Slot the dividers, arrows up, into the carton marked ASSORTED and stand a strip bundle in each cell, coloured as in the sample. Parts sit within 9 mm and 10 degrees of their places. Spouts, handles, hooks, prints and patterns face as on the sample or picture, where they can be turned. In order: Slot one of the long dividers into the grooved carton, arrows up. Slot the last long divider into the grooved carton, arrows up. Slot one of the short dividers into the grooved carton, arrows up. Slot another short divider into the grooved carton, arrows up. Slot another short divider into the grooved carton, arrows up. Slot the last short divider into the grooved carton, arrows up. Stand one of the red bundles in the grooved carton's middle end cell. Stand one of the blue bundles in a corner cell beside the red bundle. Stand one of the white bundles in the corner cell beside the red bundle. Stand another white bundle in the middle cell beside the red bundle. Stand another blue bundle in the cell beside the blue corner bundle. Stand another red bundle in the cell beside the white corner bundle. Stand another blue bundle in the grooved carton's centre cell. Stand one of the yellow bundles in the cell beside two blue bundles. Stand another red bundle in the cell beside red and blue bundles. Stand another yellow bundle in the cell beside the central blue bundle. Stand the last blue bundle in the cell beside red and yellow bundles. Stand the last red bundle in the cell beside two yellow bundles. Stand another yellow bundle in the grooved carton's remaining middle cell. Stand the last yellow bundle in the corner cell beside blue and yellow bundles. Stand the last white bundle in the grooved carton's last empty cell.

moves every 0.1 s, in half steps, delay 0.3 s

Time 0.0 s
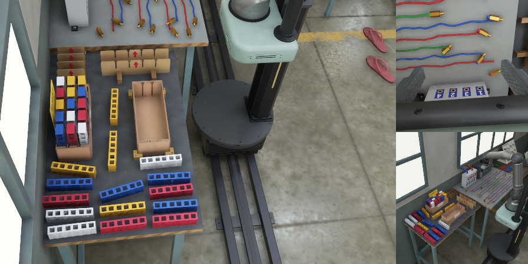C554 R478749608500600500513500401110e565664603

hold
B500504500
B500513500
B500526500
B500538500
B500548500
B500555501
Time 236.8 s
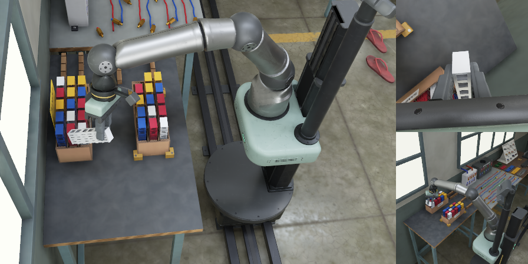C554 R466763435499595468458470415022e554704480

R519482563481522476500e503488530
R519486563481520476500
R519488563481520476500
R518490567482522475500
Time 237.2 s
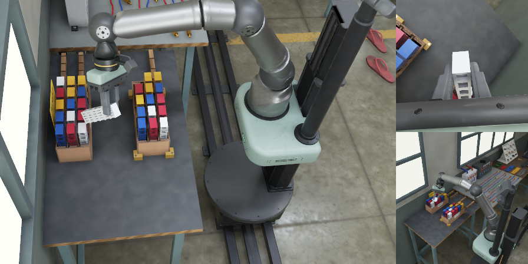C554 R470757449509588454439468428022e555700489

R518490565482520475500
R517488562481520476500
R516488564481520476500
R518490565481520476500
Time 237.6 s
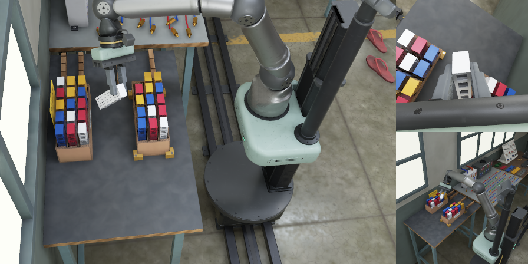C554 R474754464516578439422472444022e555698496

R516492564481522476500
R516494564481522476500
R514500566481520476500
R514506566481520476500
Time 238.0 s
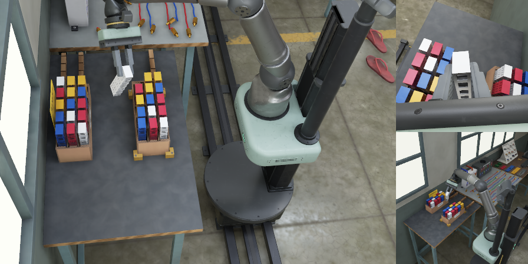C554 R478752478518565426410480461022e554697503

R514510564483520477500
R514514557485518479500
R511516546488514482500e487506526
R504510524492508490500e493504519
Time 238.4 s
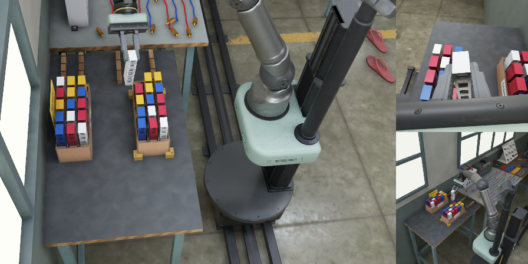C554 R481752493515550415403493478022e552698509

R502504507e498500508
R501502498
hold
R500504500
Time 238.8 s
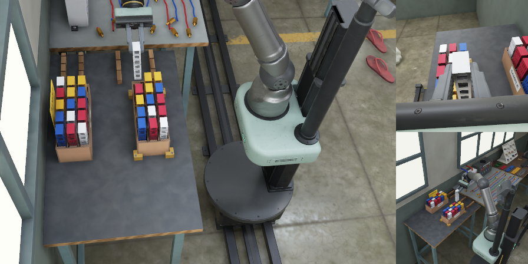C554 R483755501512542410401502487022e550699513

R500528500e495504511
R500554500e488508515
R499564502
R500564500
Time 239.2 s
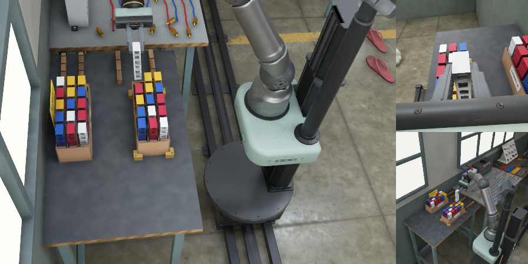C554 R483756501512542410401502487022e550699514

R498554499
R500542500
R500546500
R498554499
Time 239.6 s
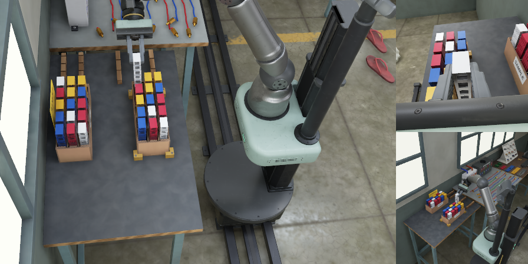C554 R483770501512542410401502487022e545702515

R498556499
R499550502
R499540502
R500530500
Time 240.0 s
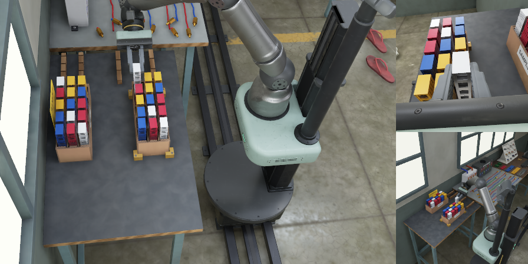C554 R483781500513542410401502487022e539706515

R501516498
R500506500
R500502500
hold
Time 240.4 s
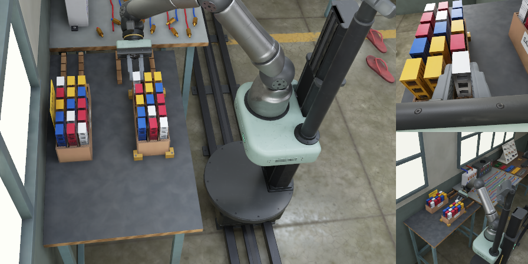C554 R483789501512542410401502487022e536709515

R500500500
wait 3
R500500500500500500510
R500500500500500500504
hold
R499480502
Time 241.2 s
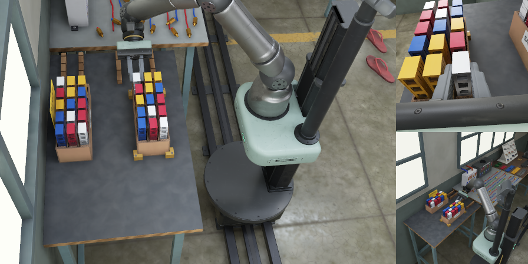C554 R483789501512542410401502487022e536709516

R498456506
R498432514
R496416524500500500540
R495408536500500500540
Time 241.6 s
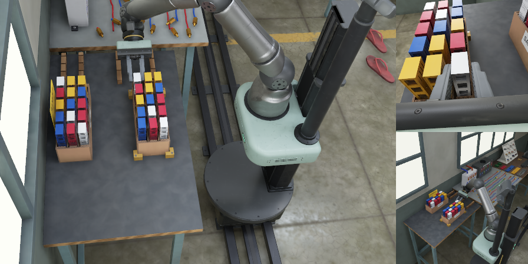C554 R483786501513542410401502487026e538707516

R495410544500500500540e527484524
R496424540500500500514e521488528
R496442530e519490532
R497466518e510494523
